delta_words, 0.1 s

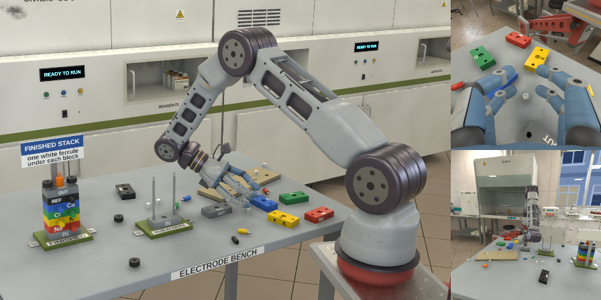R 88 644 1528, 86 49 -17, -20 0 -98, 31, tips 18 -24 147, 18 23 147, -18 23 147, -18 -23 147. Base. Camera 699, 1 32 95, 100 -3 0

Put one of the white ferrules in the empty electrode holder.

R down 3 tipaway 0 close 1t500501500i500499500m500499500r500501500 B500500500
